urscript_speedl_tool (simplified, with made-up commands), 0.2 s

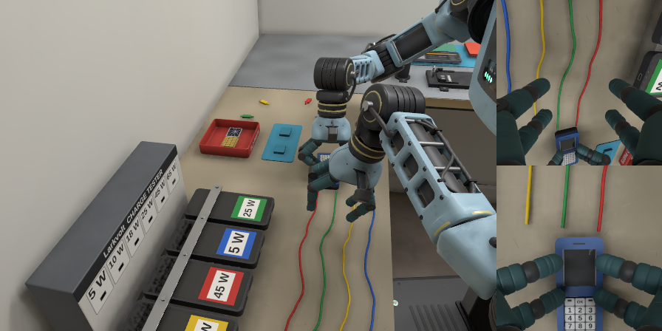R 146 561 686, -4 95 -31, -99 0 14, 26, tips 19 -21 109, 19 21 109, -19 21 109, -19 -21 109. L 123 497 526, -30 95 14, -94 -31 11, 58, tips 19 37 131, 19 -37 131, -19 -38 131, -19 37 131. Base. Camera 577, -4 61 79, 100 6 0

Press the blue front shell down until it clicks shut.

right: speedl(in_tool([-0.010, -0.003, 0.033, 0.00, 0.00, 0.00]), a=5)
right: rq_move(198)
right: set_thumb([0.000, 0.000, 0.000])
right: set_index([0.000, 0.000, 0.000])
right: set_middle([0.000, 0.000, 0.000])
right: set_ring([0.000, 0.000, 0.000])
left: speedl(in_tool([0.001, -0.002, -0.002, 0.00, 0.00, 0.00]), a=5)
left: rq_move(123)
left: set_thumb([0.000, 0.000, 0.000])
left: set_index([0.000, 0.000, 0.000])
left: set_middle([0.000, 0.000, 0.000])
left: set_ring([0.000, 0.000, 0.000])
set_base([0.000, 0.000, 0.00])
